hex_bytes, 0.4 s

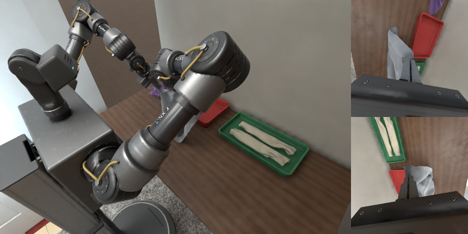R 37 539 630, 33 90 30, -66 44 -61, 2. L -141 540 811, 32 90 30, 66 -44 61, 2. Base. Camera 1755, -6 68 73, 100 9 0

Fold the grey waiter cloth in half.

80C6A860B91D7FA7FFF7F80699A6346ED80B808FAB800800800
